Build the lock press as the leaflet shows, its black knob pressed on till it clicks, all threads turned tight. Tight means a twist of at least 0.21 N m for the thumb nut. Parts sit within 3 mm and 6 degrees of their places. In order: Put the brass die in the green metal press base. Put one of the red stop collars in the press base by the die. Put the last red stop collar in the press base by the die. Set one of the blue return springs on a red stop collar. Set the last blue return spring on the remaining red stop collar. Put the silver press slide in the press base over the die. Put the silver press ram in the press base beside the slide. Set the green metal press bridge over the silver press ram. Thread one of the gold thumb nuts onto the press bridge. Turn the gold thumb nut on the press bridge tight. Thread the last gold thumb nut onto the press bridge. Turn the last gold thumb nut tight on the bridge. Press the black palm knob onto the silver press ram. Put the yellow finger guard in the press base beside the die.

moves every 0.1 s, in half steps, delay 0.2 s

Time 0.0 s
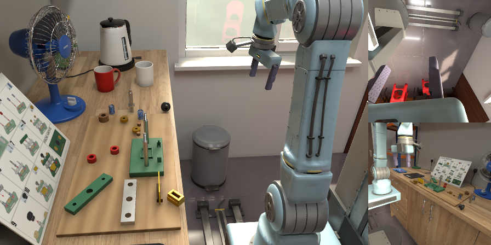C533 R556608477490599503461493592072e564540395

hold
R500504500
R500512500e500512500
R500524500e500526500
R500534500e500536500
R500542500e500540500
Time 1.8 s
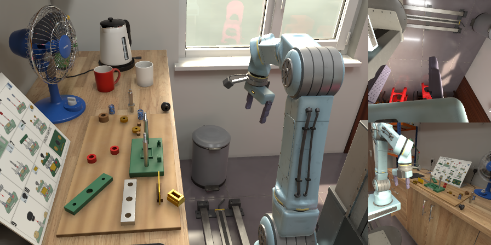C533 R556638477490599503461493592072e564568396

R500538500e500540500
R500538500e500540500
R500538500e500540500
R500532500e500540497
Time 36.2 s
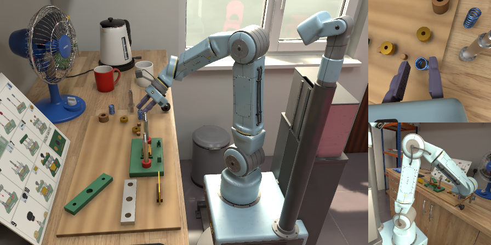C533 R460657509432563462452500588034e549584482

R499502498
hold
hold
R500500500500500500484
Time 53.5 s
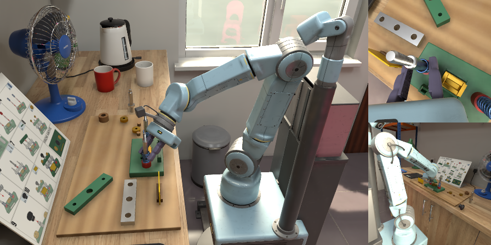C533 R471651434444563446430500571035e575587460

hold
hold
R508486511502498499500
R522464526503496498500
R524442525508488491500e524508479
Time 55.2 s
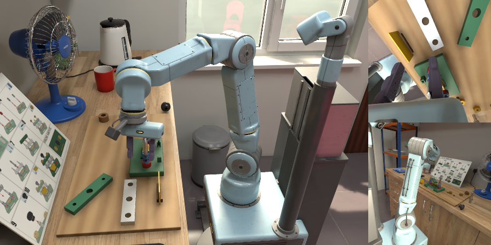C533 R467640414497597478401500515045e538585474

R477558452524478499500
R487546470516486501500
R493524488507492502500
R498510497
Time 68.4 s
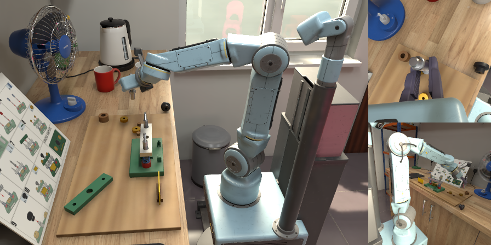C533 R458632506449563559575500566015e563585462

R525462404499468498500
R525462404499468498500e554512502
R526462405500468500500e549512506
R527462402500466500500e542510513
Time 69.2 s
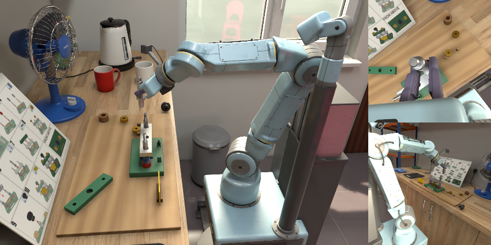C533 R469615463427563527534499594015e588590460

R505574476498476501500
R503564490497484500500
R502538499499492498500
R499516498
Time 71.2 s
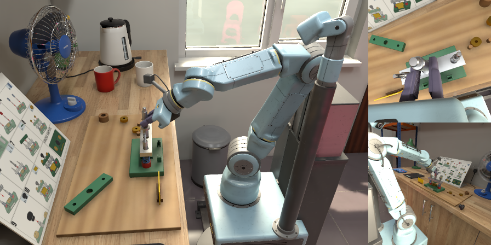C533 R472632449423563507510500600015e591590465

R500510500
R502510499
R502510499
R500510500
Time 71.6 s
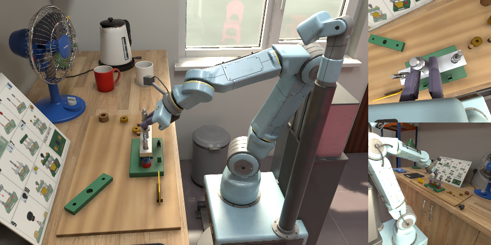C533 R472633449423563507510500600015e590590464

R500510500
R500510500
R500510500
R500510500
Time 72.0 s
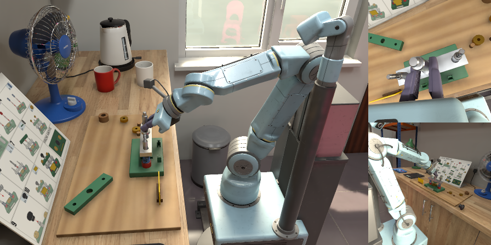C533 R472636449423563507510500600015e590590464

R500510500
R500510500
R500510500
R500510500
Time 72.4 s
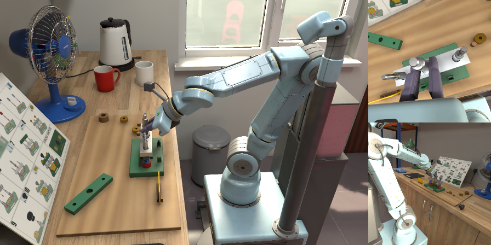C533 R472638449423563507510500600015e590590463

R500506500
R500500500
hold
hold
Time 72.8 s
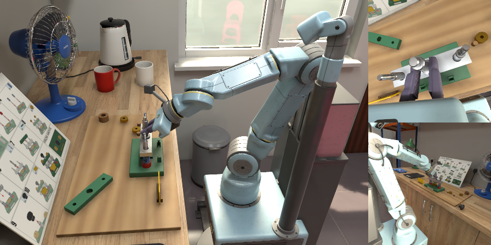C533 R472639449423563507510500600015e590590463

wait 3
R500500500500500500510
R500500500500500500508
hold
hold
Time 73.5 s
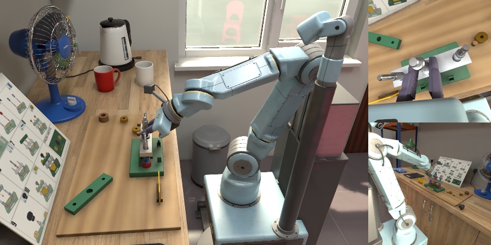C533 R472639449423563507510500600023e590590463

R500498500
R501476502500502497500
R502452503499506496500
R504446505496518485500
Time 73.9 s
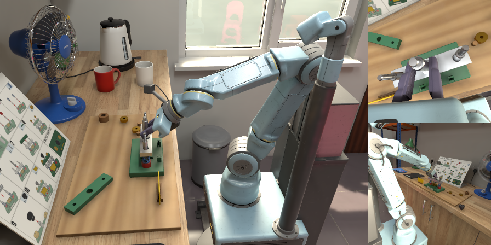C533 R472639449423563508510500600023e590590463

R504452505495530474500
R502456503493538470500
R502456499490540470500
R492468483487544470500
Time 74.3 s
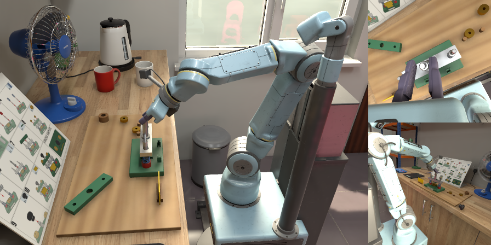C533 R473627450434573517526500597023e586589464

R479484468486546471500
R473502460484546472500
R474516459482544476500
R472524456480546480500
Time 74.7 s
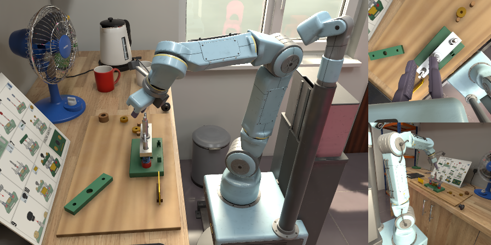C533 R470621445460588527556500583023e568585464

R468528451480550483500
R466532448478554484500
R462536439474562485500
R453542428472572489500
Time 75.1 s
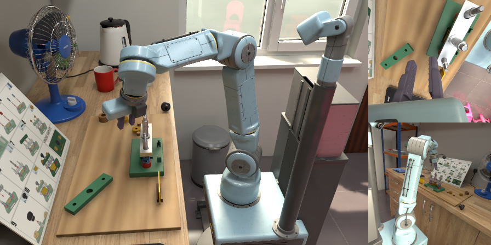C533 R463627435483596523582501557023e539585473

R445550424474578492500
R449550426478578497500
R454560439483578500500e447528470
R463570450487576502500e475516466
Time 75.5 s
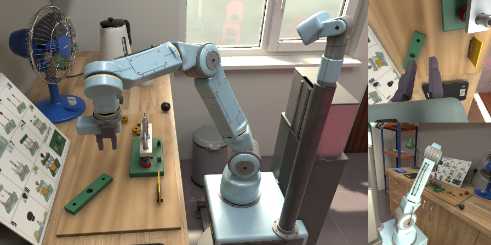C533 R453636419500600508600500505023e514593472

R478568471492560503500e490508477
R493562490497542502500
R498542501498524501500
R498518501500510500500
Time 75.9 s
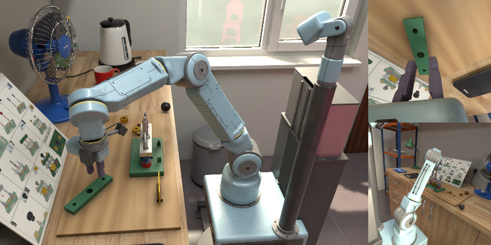C533 R446651410500600500590500456023e506598466

R500506500
hold
hold
hold
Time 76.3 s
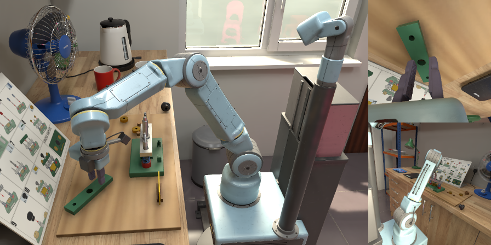C533 R446656410500600500586500449023e505598466

hold
hold
hold
R500498503
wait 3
R500510500500500500522
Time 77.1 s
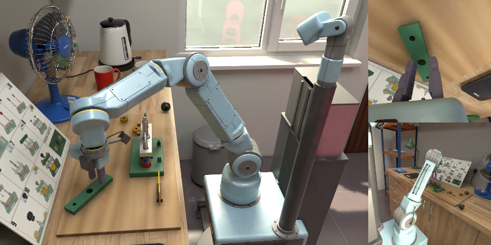C533 R446655411500600500586500449023e505598466

R500518500
R500520500
R501520502
R500526503
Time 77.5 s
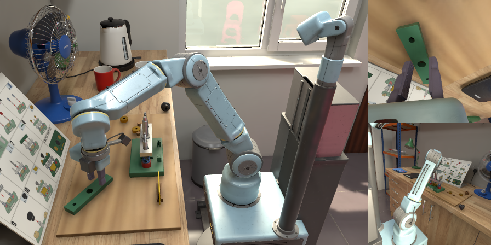C533 R446657411500600500586500449028e505598466

R497530502
R494524502
R495516504
hold
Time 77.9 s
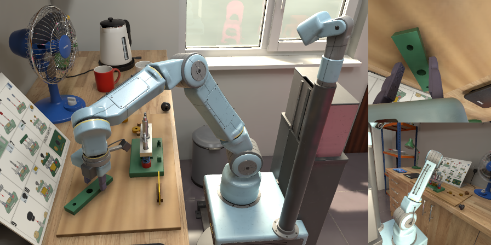C533 R446662411500600500586500449045e504599467

R500502500500498500500
hold
hold
R500500500500500500460
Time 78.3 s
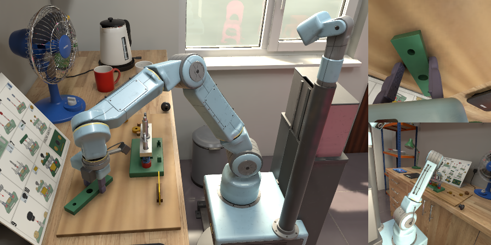C533 R445665412500600500586500450045e503599467

R500500500500500500460
R500500500500500500460
R500500500500500500466
hold
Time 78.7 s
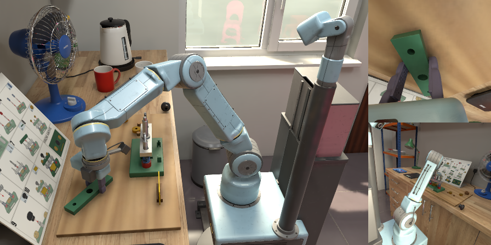C533 R445665412500600500587500450034e503599467

hold
hold
hold
R510468513500494500500
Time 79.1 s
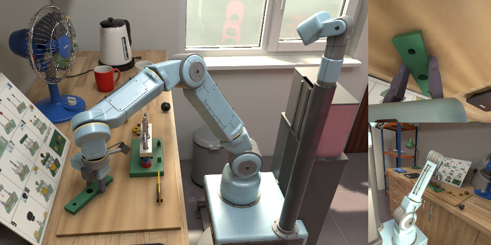C533 R445665412500600500587500450033e503599467

R519438528500484500500
R529422548498476501500
R534424562500472500500
R542424569500470500500
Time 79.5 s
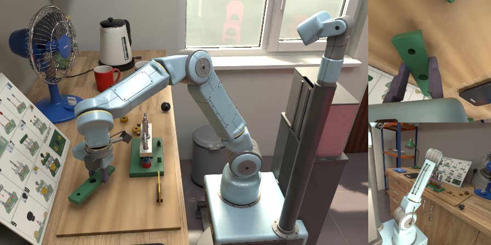C533 R448656416500600500591500458033e507597469

R544426569500468500500
R543430570500468500500
R544430572502468499500
R544430572502468499500
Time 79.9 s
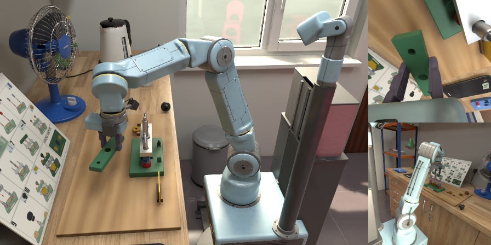C533 R457640431500600500598500480033e523589475

R542434569500470500500
R533454558500478500500
R524478542500486500500
R512494523500492500500
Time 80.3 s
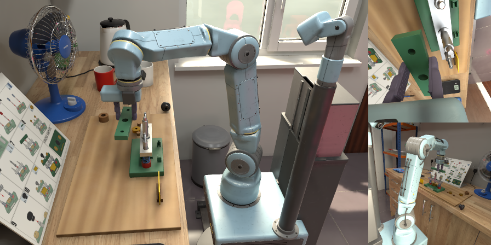C533 R466625446500600500600500503033e541585475

R506496511
hold
hold
hold
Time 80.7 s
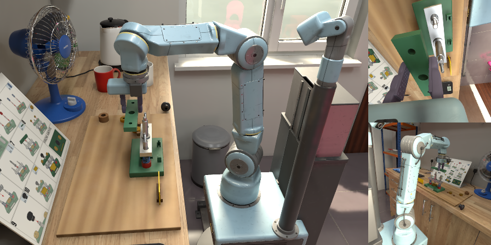C533 R469624450500600500600500508033e546584473

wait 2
R529500508500498500500
R554500519
R546498515
R516504508
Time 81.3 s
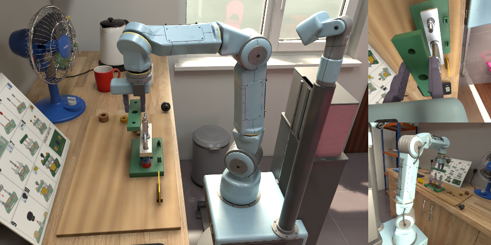C533 R473624452500600500600500508033e549584472

R504510502
R503510500
R500514500
R500514500
